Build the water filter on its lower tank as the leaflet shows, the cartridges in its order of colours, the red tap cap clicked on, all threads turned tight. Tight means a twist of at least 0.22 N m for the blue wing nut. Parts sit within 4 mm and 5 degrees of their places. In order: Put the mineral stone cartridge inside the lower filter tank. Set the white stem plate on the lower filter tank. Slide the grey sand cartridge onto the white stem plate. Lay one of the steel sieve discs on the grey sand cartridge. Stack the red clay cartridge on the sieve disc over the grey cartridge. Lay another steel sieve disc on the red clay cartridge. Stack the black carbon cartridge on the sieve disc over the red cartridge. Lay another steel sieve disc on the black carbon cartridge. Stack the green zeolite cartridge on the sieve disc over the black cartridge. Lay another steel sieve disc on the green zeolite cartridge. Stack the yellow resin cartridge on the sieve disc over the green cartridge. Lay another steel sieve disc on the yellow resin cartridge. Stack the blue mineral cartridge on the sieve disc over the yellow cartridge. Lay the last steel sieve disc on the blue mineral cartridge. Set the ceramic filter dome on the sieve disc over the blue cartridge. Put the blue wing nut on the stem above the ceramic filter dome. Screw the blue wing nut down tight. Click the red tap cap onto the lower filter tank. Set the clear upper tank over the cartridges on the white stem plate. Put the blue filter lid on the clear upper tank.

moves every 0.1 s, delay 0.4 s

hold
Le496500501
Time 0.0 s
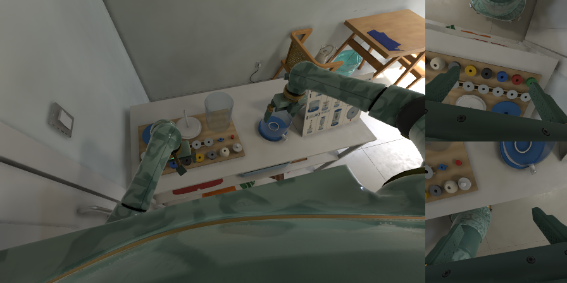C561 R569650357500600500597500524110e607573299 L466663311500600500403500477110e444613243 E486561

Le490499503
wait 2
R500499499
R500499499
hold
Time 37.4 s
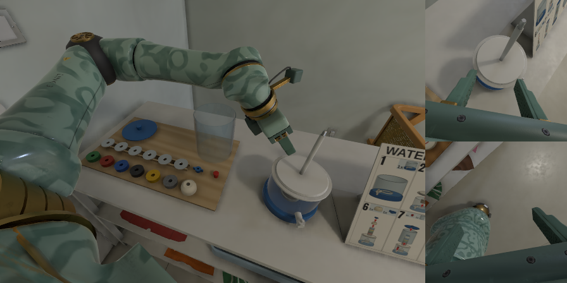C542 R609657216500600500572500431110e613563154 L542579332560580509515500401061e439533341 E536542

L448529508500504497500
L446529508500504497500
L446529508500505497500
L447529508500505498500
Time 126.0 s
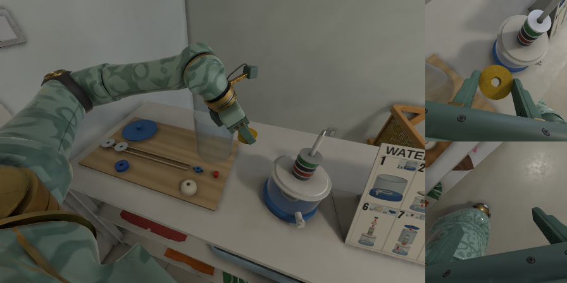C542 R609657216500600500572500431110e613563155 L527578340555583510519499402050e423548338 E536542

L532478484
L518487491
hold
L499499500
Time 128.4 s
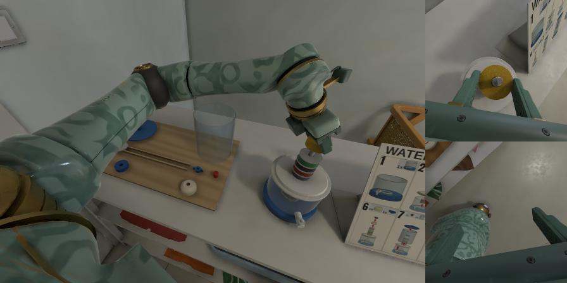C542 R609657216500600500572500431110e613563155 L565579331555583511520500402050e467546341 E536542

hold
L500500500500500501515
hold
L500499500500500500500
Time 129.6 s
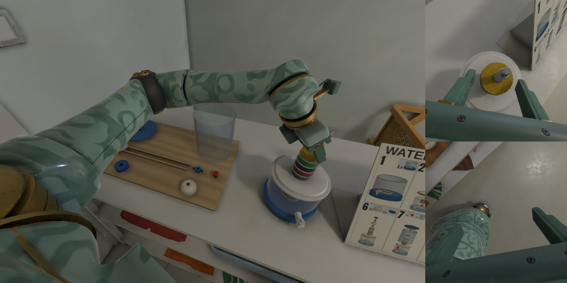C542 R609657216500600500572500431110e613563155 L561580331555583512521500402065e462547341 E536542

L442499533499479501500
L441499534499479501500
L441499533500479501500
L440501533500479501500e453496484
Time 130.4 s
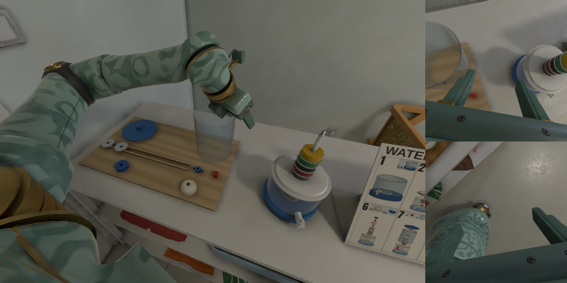C542 R609657216500600500572500431110e613563155 L516574353542583537566500425065e425544338 E536542

L439517523500478501500
L439521520500478501500
L440525517500478501500
L441528515500478500500
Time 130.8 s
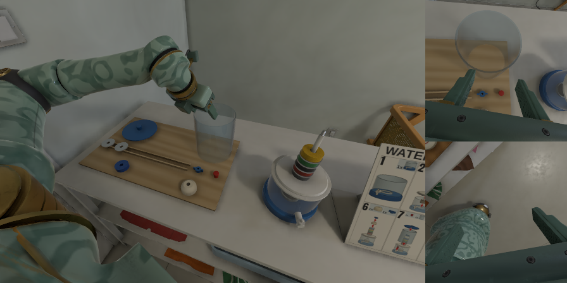C542 R609657216500600500572500431110e613564155 L490578365528583549587499450065e406544329 E536542

L442531513500479500500
L443532510500480501500
L444532509500480501500e486500483
L444533509500479500500e489502485
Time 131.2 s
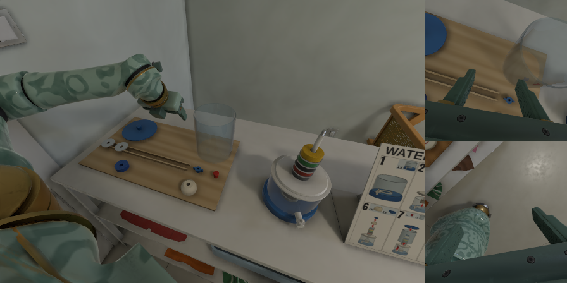C542 R609657216500600500572500431110e613564155 L464588374511583555598500481065e393544318 E536542

L445533509501480500500
L444534509500480501500
L444534508500479501500
L446532508500480500500
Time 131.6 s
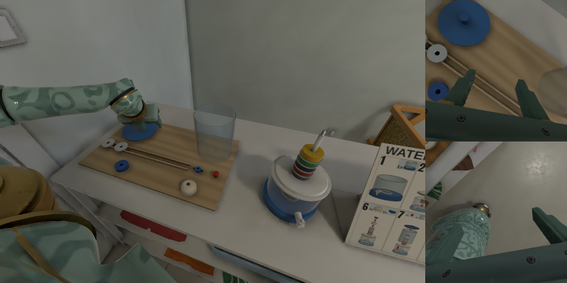C542 R609657216500600500572500431110e613563155 L436604379491583555599500516065e384544306 E536542

L453527507500483500500
L464521505500487501500
L481511502500493501500
hold
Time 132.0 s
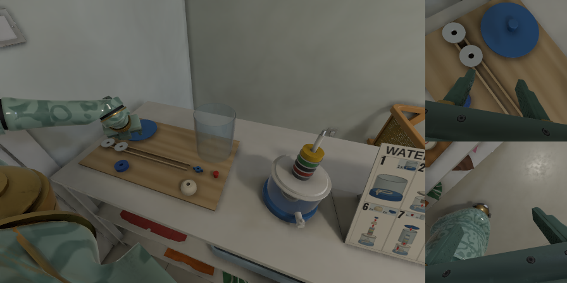C542 R609657216500600500572500431110e613563155 L414617382476583551591500542065e383543305 E536542

hold
L501500500500500500500
L500502501
L497509503
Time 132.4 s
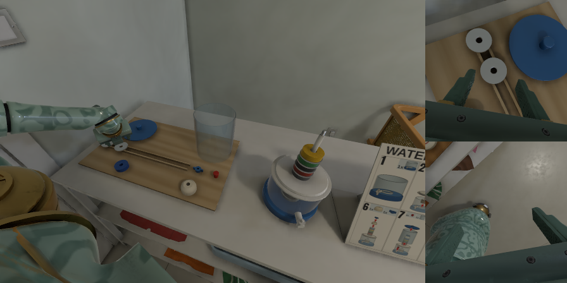C542 R609657216500600500572500431110e613563155 L401624384468583546583500556065e384544306 E536542

L493517506
L492520508501500499500
L494519509
L494516508500500500500
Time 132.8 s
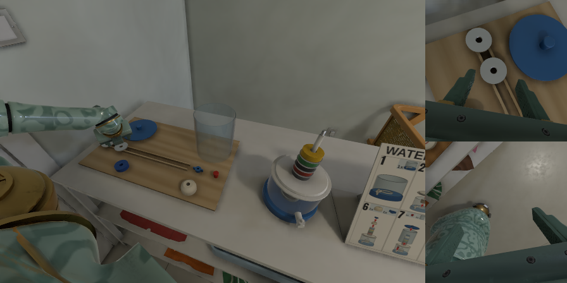C542 R609657216500600500572500431110e613563155 L401626385468583546583501556065e385545307 E536542

L495513507
L497507504
L499502501
hold
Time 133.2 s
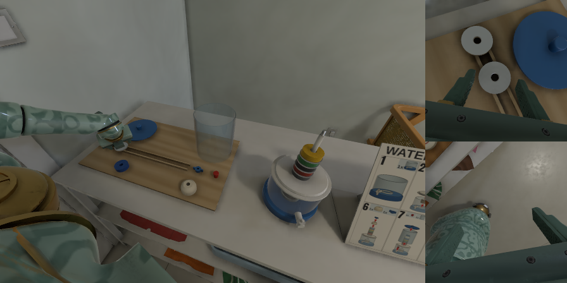C542 R609657216500600500572500431110e613563155 L398634389469583547583500556065e388547311 E536542

hold
hold
L500499500500500500460
L500499500500500500460
L500499500500500500460
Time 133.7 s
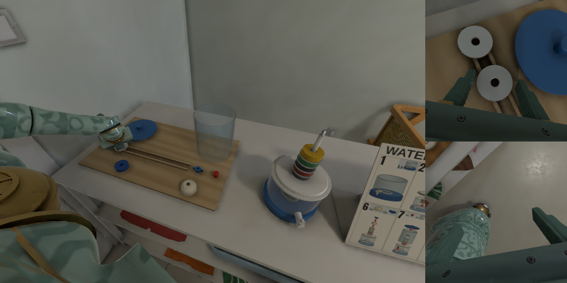C542 R609657216500600500572500431110e613563155 L397636390468583547583500556065e389548313 E536542

L500500500500500500490
L500497499500500500490
L503482498500500500490
L509466498501502500500
L526462495500509500500
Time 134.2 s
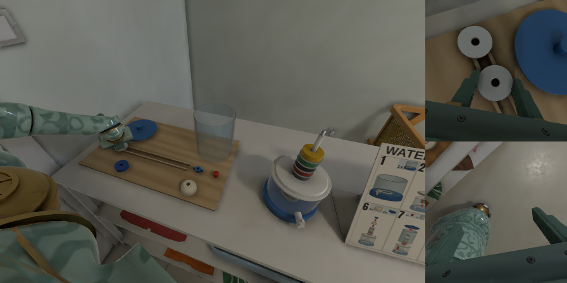C542 R609657216500600500572500431110e613563155 L397636390468583547583500556052e389548313 E536542

L544464492500516500500
L554467490500520500500
L557471488500520500500e497501498
L558472488500520500500
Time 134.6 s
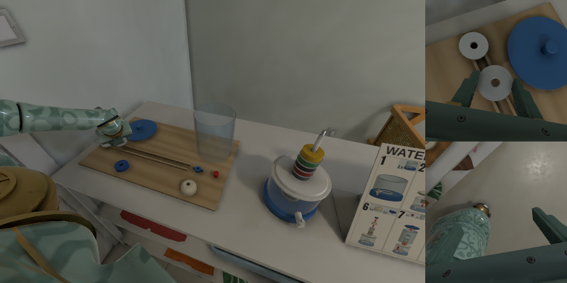C542 R609657216500600500572500431110e613563155 L403625388471582549586500551052e385545308 E536542

L560471488500521500500
L560471488500521500500
L559471487500521500500
L559471486499521500500
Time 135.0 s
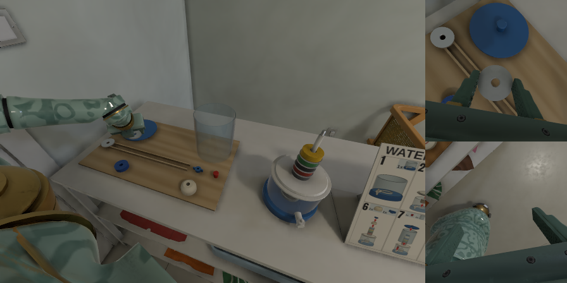C542 R609657216500600500572500431110e613563155 L427611384486582555597500524052e384544307 E536542

L559472486499521499500
L559473484500521499500
L559474481500520500500
L559474479500520500500
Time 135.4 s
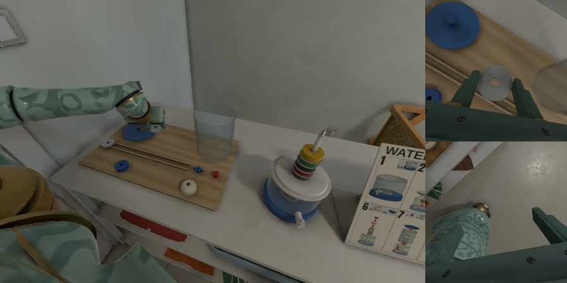C542 R609657216500600500572500431110e613563155 L449600379502582557600501496052e387544310 E536542

L558475478500521500500
L556477475500521499500e530495523
L557477473500521499500e532493523
L556478471500521500500e537493523
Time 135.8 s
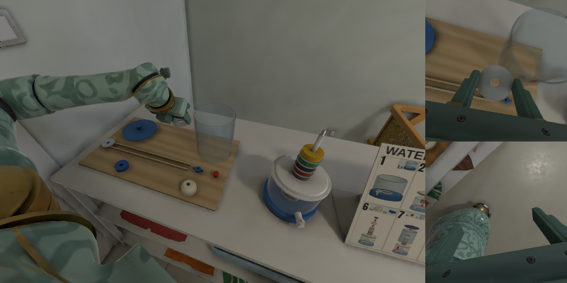C542 R609657216500600500572500431110e613563155 L475589372519583553594500466052e395545320 E536542

L556480469500520500500e538491521
L556481468500520499500e542492519
L554481467500521499500e544493516
L553482467500521500500e546492513
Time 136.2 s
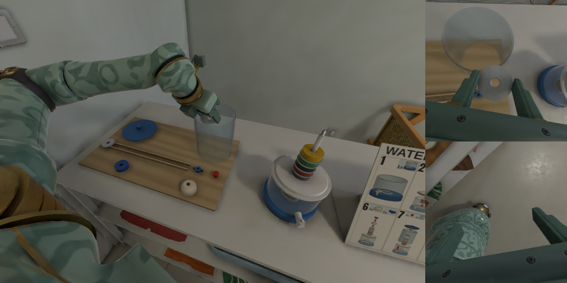C542 R609657216500600500572500431110e613563155 L500579361535583545579500439052e408544330 E536542

L554482467500520500500e548490510
L554482466500520499500
L553482466500520499500
L545484472500517499500
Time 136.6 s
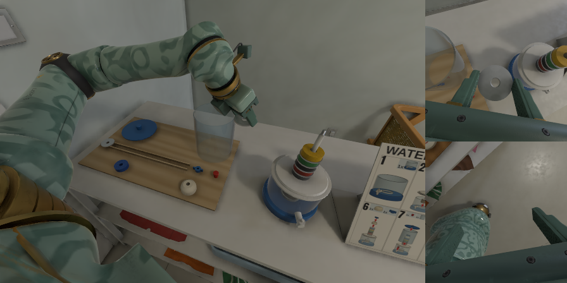C542 R609657216500600500572500431110e613563154 L527569345547583530553501415052e432539340 E536542

L535488478500513499500
L519493488500507499500
hold
hold
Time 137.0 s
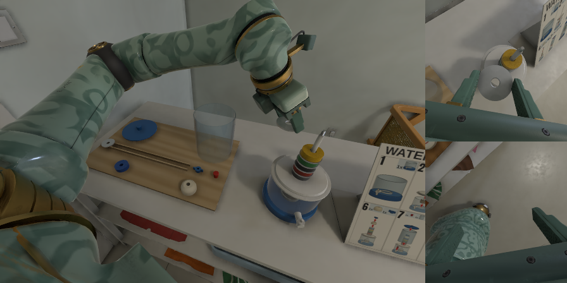C542 R609657216500600500572500431110e613564155 L548563332554583517529501404052e449536342 E536542

hold
hold
hold
L510500502
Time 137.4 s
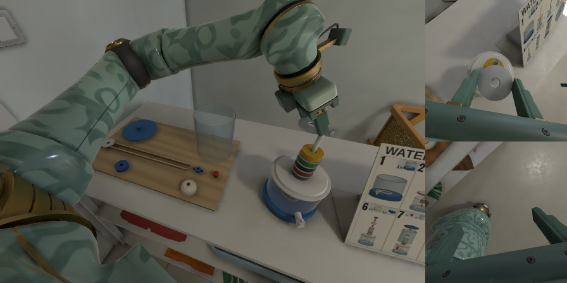C542 R609657216500600500572500431110e613564155 L555561328555582512520501402052e458534341 E536542

L520500504499500500500
L524501504
L521502504500501500500
L513505503
L506508501
